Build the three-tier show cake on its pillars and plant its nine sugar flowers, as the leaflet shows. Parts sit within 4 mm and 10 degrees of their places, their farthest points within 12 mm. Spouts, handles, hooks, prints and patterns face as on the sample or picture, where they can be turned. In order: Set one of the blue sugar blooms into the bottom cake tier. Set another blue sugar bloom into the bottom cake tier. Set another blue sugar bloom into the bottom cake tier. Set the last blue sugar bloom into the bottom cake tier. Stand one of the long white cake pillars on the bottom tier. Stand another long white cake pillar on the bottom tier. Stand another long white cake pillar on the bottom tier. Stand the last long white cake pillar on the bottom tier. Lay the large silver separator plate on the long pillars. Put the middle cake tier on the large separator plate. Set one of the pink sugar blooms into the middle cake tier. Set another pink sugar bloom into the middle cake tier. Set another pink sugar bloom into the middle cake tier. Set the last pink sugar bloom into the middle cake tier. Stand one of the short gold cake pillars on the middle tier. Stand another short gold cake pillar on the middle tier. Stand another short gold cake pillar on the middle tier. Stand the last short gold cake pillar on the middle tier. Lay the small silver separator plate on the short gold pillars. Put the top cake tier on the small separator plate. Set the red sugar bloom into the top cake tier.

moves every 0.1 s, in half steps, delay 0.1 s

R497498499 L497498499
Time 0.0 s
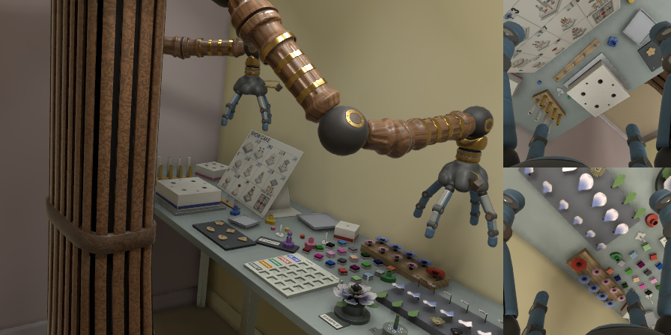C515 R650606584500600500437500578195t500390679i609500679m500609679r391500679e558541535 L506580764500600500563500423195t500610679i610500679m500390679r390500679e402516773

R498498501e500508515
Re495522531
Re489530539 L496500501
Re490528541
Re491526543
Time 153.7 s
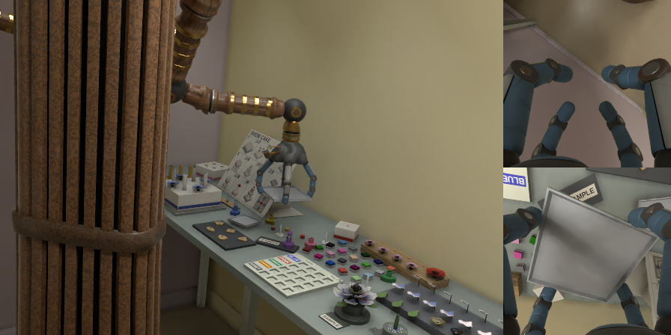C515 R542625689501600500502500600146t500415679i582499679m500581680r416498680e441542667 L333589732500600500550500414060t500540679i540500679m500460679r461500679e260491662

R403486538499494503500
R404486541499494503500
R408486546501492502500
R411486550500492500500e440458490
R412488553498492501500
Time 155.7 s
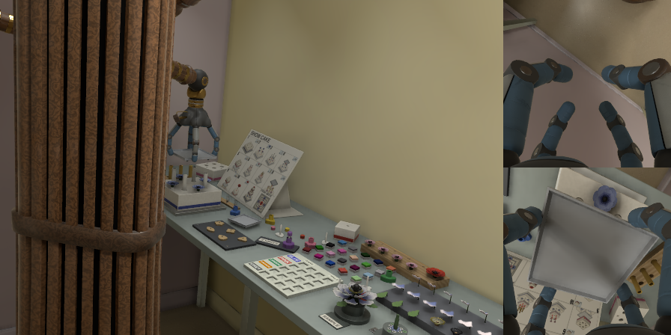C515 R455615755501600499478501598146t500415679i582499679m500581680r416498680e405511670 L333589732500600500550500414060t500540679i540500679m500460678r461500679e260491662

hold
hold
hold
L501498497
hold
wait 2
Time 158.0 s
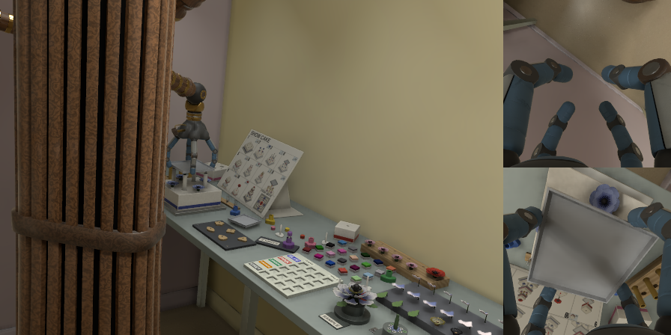C515 R455629757500600500477500597146t500415679i582499679m500581680r416498680e410516672 L333589732500600500550500414060t500540679i540500679m500460678r461500679e260491662

R501512497
R501508496
hold
R501500497
hold
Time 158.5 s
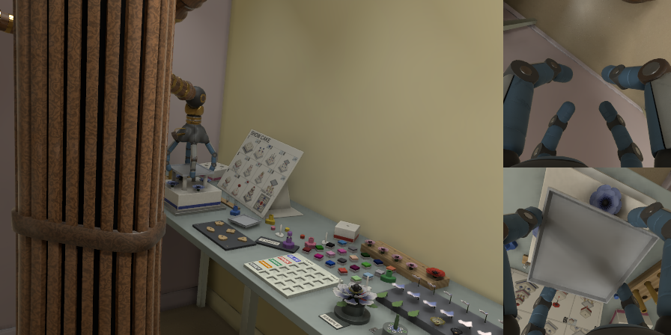C515 R455632756500600500477500597146t500415679i582498679m500581680r416498680e412518672 L333589732500600500550500414060t500540679i540500679m500460678r461500679e260491662

hold
R501500497t500506500i491500500m500492500r509500500
Rt500499500i500500501m500500501r500500501
R501498497i501500500m500501500r499500500
Rt500499500i502500500m500501500r499500500
Rt500498500i502500500m500502500r499500500
Rt500497500i503500500m500503500r498500500
Rt500495500i505501500m500506500r494501500
Ri505501499m500506499
Rt500498499r497501499
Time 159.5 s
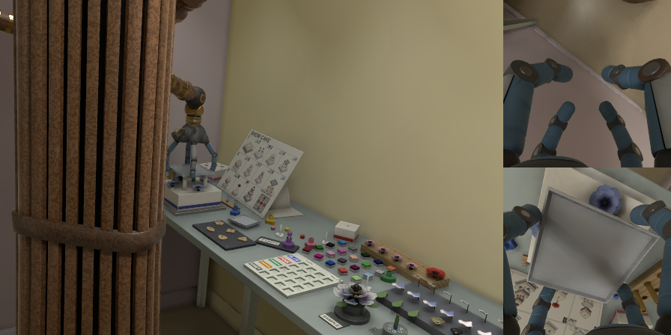C515 R454632757500600500477500597155t500411679i586499680m500586680r412498680e412518672 L333589732500600500550500414060t500540679i540500679m500460679r461500679e260491662

Rr500501499
R503492497t500501500i501501500
R503480497i501501500
R501472496t500509500i494501500m500496499r504500500
R502470493t500513500i488500500m500490500r510500500
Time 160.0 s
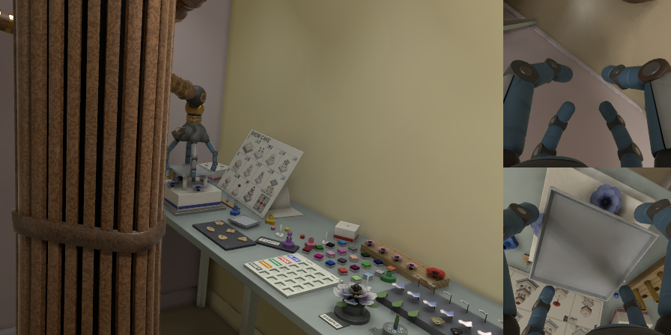C515 R455630757500600500477500597161t500409679i590500679m500590679r410500679e411517671 L333589732500600500550500414060t500540679i540500679m500460679r461500679e260491662

R504476494i488500500m500489500r512500500
R503488497t500506500i495500500m500490500r511500500
Rt500503500i495500500m500496500r505500500
Rt500496500i499500500m500499500r501500500
Rt500501501i486500500m500489500r511500500
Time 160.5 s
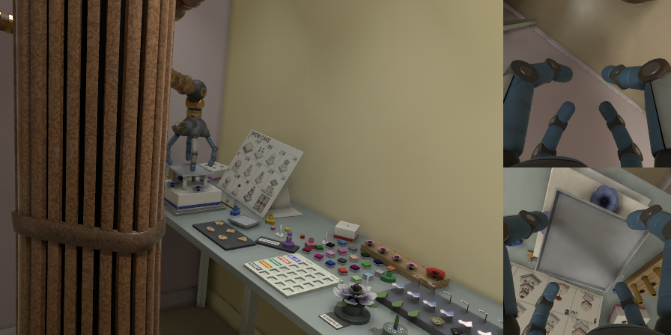C515 R455625756500600500477500597136t500422679i579500679m500578679r422500679e409516671 L333589732500600500550500414060t500540679i540500679m500460679r461500679e260491662

Rt500498500i498500500m500498500r502500500
Rt500505500i497500500m500497500r503500500
hold
Rt500505500
Rt500502500i495500500m500495500r505500500
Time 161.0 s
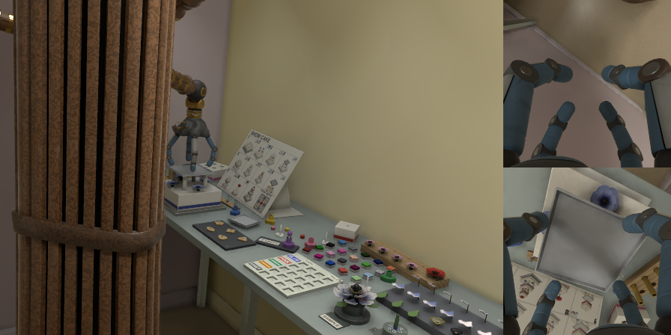C515 R455625756500600500477500597130t500424679i573500679m500573679r427500679e409516671 L333589732500600500550500414060t500540679i540500679m500460679r461500679e260491662

R501502497t500511499i482500498m500481498r519500498
R501508497t500501500i501500500m500501500r499500500
R503514497m500505500r495500500e507500510
R503518497
R501518497
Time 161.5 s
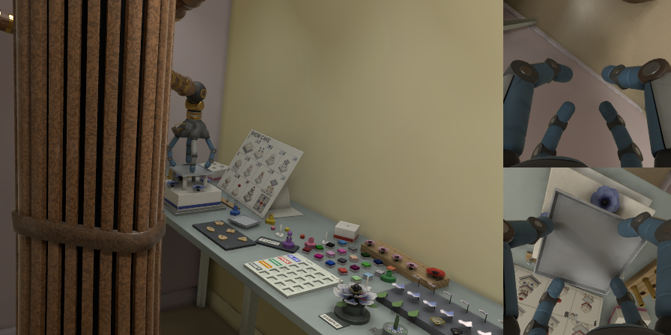C515 R455627756500600500477500597120t500429679i568500679m500569679r432500679e409516671 L333589732500600500550500414060t500540679i540500679m500460679r461500679e260491662

R501520496
R501522496m500503501r497501501
Ri504501501m500504501
Rr497501501
Rm500505500r496501501
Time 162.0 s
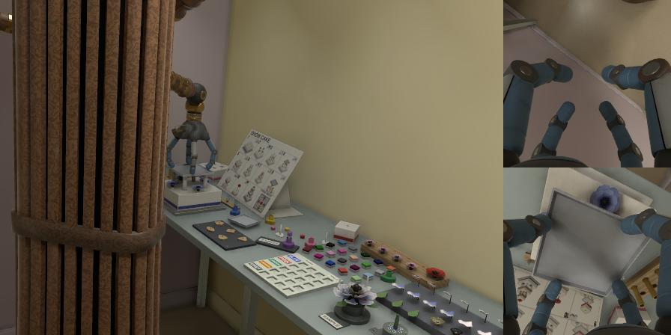C515 R455628756500600501477499597124t500427679i571500678m500571679r429500678e410517671 L333589731500600500550500414060t500540679i540500679m500460679r461500679e260491662

Ri505501502
R503514495t500501500i504501502m500504501r497501502
R503502495t500502499
R503478497i505501502
R501450497t500501500m500499500
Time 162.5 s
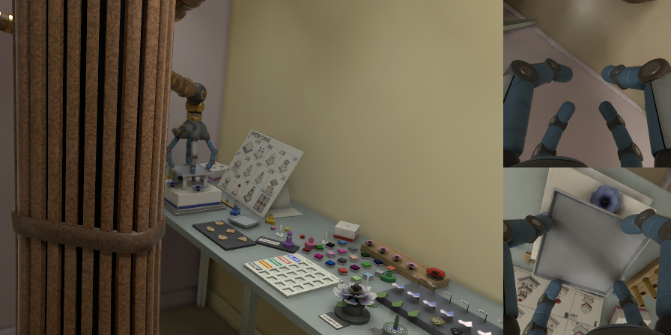C515 R455628756500600500477499597127t500428679i572500679m500575679r429500679e410517671 L333589732500600500550500414060t500540679i540500679m500460679r461500679e260491662

R501438496i499500499m500497499r500500499e478470503
R500450494i497500499r502500499
R501470496
R501488497
hold
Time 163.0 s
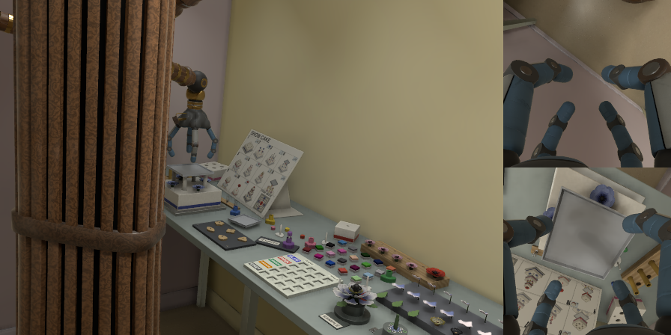C515 R455616756500600500477500597124t500429679i573500679m500572679r428500679e405512671 L332589731500600500550500414060t500540679i540500679m500460678r461500679e260491662

hold
hold
hold
Re511524490
Re522548476
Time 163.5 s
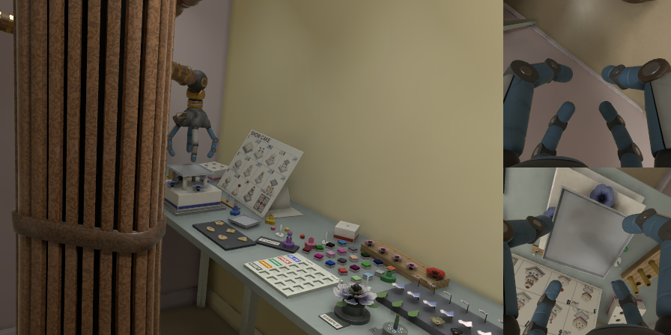C515 R455616756500600500477500597124t500429679i572500679m500572679r428500679e405511671 L333589732500600500550500414060t500540679i540500679m500460679r461500679e260491662

Re527556474
R503500497e530554476
Re534552476
Re537550478
Re538548481
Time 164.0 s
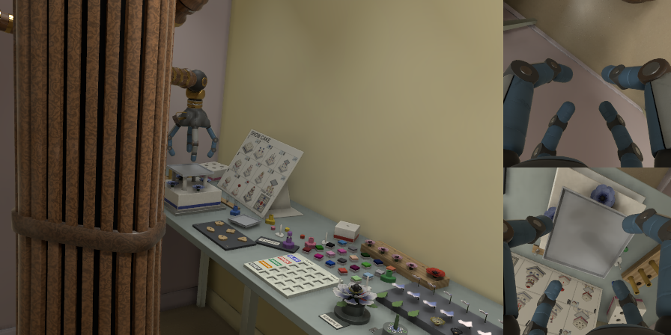C515 R455616756501600500477500597124t500429679i572500679m500572679r428500679e412526663 L333589732500600500550500414060t500540679i540500679m500460679r461500679e260491662

Re541546483
R501498497e543542484
Re544540486
Re545536490
Re546534492
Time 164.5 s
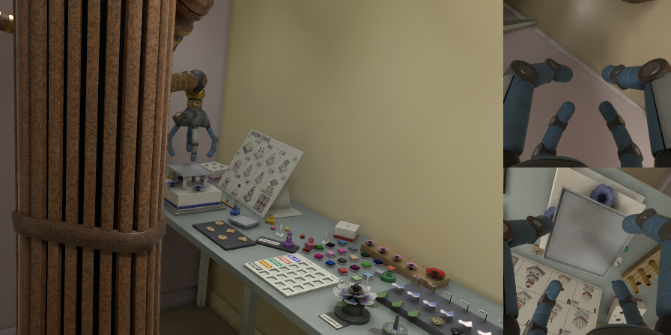C515 R455616756501600500477500597124t500429679i572500679m500572679r428500679e423538657 L333589732500600500550500414060t500540679i540500679m500460678r461500679e260491662

Re546530492
Re546528494
Re545524496
Re544522499
Re544520499
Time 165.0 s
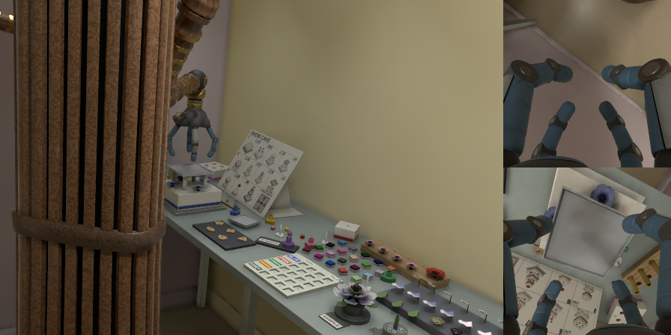C515 R455616756501600500477500597124t500429679i572500679m500572679r428500679e436547653 L333589732500600500550500414060t500540679i540500679m500460679r461500679e260491662

Re542518499
Re540516502
Re539512502
Re537510503
Re531508505
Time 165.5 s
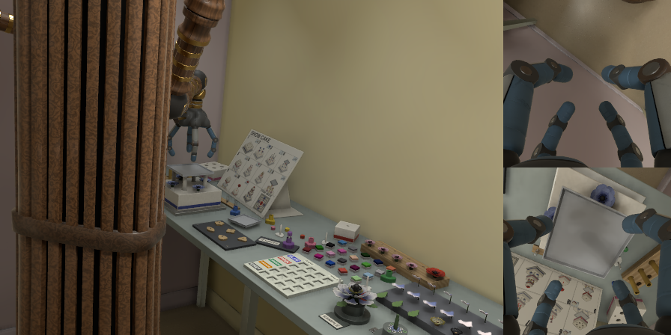C515 R455616756501600500477500597124t500429679i572500679m500572679r428500679e447553652 L333589732500600500550500414060t500540679i540500679m500460679r461500679e260491662

hold
hold
hold
R510498497500502500500t500494500i505500500m500505500r495500500 L500498479500498500500
R522498495500504500500t500489500i510500500m500510500r490500500 L499498456500496500500
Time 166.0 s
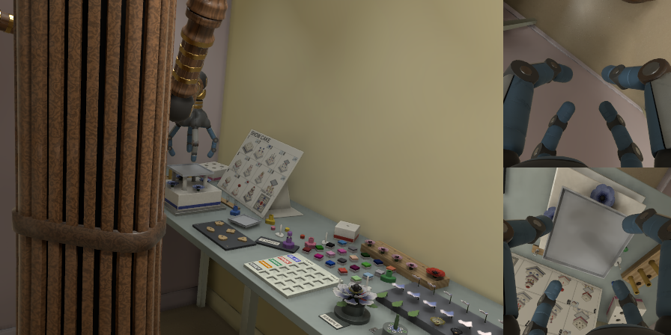C515 R455616756500600500477500597124t500429679i572500679m500572679r428500679e452554652 L333589732500600500550500414060t500540679i540500679m500460679r461500679e260491662

R539498492500508500500 L498498429500492500500
R549498490500510500500 L497498411500490500500
R541498491501508502500 L496498422500490500500e487496439
R527500493 L497498446
R516500497500502500500 L498498475
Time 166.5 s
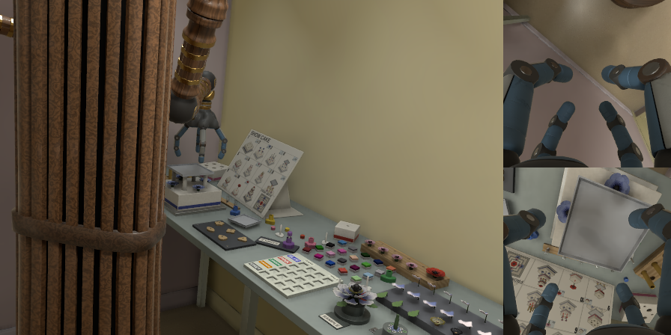C515 R464616755500600500483500599144t500418679i582500679m500581679r418500679e455555651 L331589714500600500557500418060t500540679i540500679m500460679r461500679e257491646

hold
R501500502 L502500499
L504500499500498500500
hold
hold
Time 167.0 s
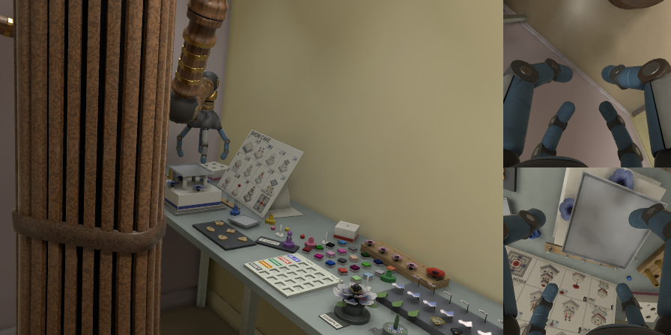C515 R466616755500600499484501599144t500418679i582500679m500582679r418500679e455555652 L331589712500600500557500418060t500540679i540500679m500460679r461500679e256490644

hold
hold
L503498497
hold
hold
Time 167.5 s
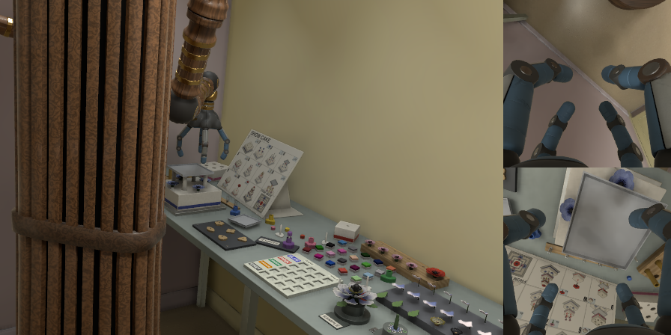C515 R466616755500600500484500599144t500418679i582500679m500582679r418500679e455555652 L331589711500600500558500418060t500540679i540500679m500460679r461500679e256491644

L503498495
hold
hold
B501500501
B506501503
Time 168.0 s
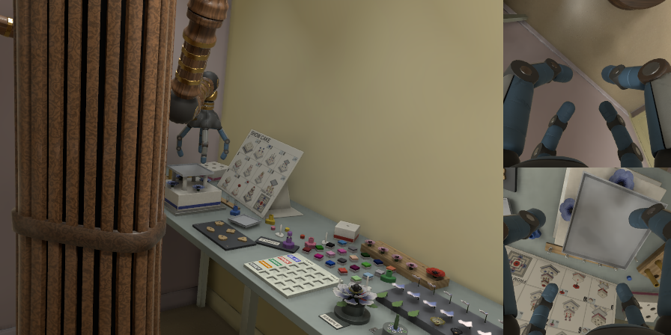C515 R466616755500600500484500599144t500418679i582500679m500582679r418500679e455555652 L331589711500600500558500418060t500540679i540500679m500460679r461500679e256491644

B513503505
B519504508
B525505511
B532506514
B537507516
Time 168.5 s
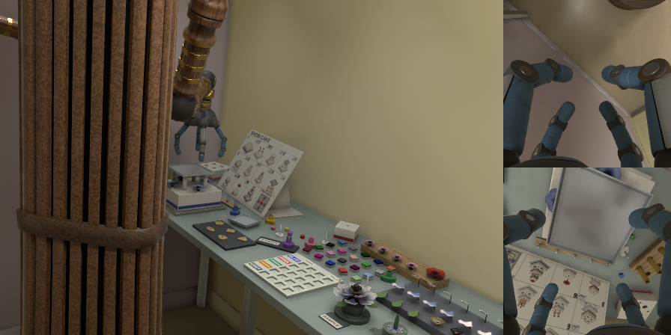C515 R462616764500600500482500598144t500418679i582500679m500582679r418500679e453555661 L328589717500600500560500420060t500540679i540500679m500460679r461500679e255491648

B540508518
B543509519
B547510520
B549511521
B549511522
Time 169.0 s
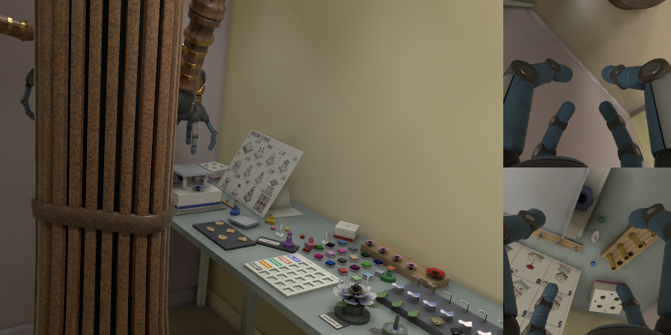C515 R449616790500600500475500597144t500418679i582500679m500582679r418500679e448555687 L319589734500600500565500424060t500540679i540500679m500460679r461500679e251491660

B549510522
B549510522
B547510521
B544509519
R503498495 B541508518
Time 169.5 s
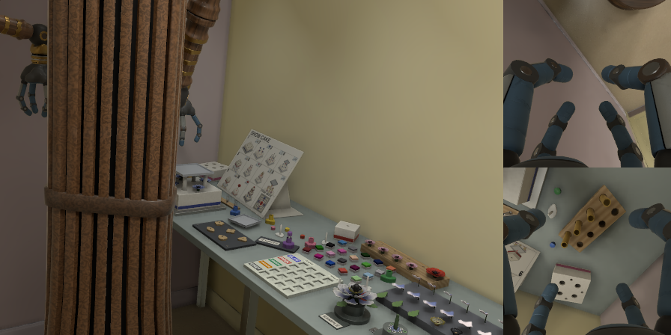C515 R431616820500600499467501594144t500418679i582500679m500582679r418500679e439555717 L307589753500600500571500430060t500540679i540500679m500460679r461500679e245491673

B537508517
B532507514
B527505511
B521504509
B514503507
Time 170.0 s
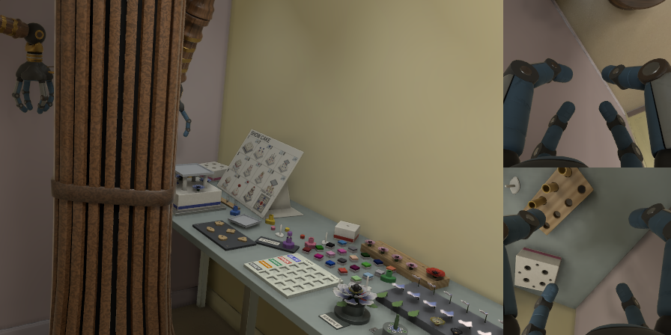C515 R417616841500600499461501592144t500418679i582500679m500582679r418500679e432555737 L297589766500600500575500434060t500540679i540500679m500460679r461500679e240490683

B508501504
hold
hold
hold
hold
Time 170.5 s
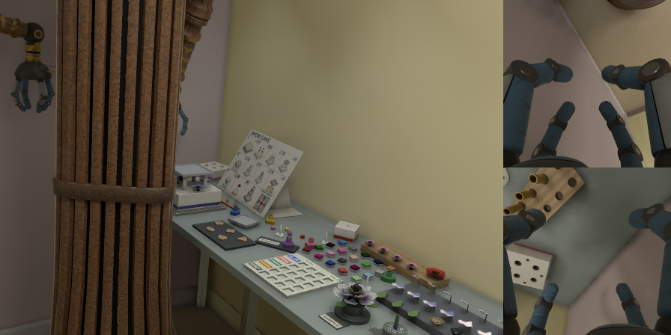C515 R414616844500600499460500592144t500418679i582500679m500582679r418500679e430555742 L295589768500600500576500435060t500540679i540500679m500460679r461500679e239490684

hold
R516508505500498500500t500502500i498500500m500498500r502500500
R534516508500494500500
R561528514500490500500
R582536520500486500500
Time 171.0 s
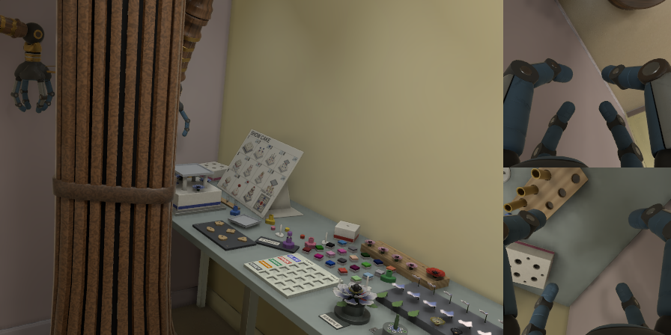C515 R417618846500600499458501591142t500419679i581500679m500581679r419500679e431555743 L295589769500600500576500435060t500540679i540500679m500460679r461500679e239491685

R594542524501480502500
R595544526503478501500
R593544527502478499500
R592544525502478499500e519492534
R594544524502478499500
